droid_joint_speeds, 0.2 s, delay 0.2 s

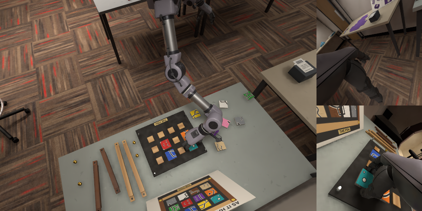R joints 14 35 48 5 -89 124, 300 -682 37, 0 0 -100, -79 -61 0, 54, tips 15 12 124, 24 81 126, 5 82 126, -12 42 56, -28 40 51. L joints -50 21 135 1 -47 20, 230 320 121, 0 0 -100, -100 0 0, 96, tips 15 12 123, 26 -105 124, 5 -106 125, -16 -106 122, -40 -102 103. Torso joints 577. Base. Camera 230 -1007 1031, -16 47 -87, 97 25 -5

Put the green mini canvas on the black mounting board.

[-0.17, -0.23, 0.74, -0.33, -0.26, -0.29, 0.36, 0.000, -0.019, 0.000, 0.000, 0.015, 0.000, 0.000, 0.021, 0.000, 0.001, -0.007, 0.013, -0.002, 0.000, 0.006, 0.00, 0.02, 0.00, 0.00, 0.00, 0.02, 0.00, 0.000, 0.000, 0.000, 0.000, 0.000, 0.000, 0.000, 0.000, 0.000, 0.000, 0.000, 0.000, 0.000, 0.000, 0.000, 0.000, 0.000, 0.000, 0.00]
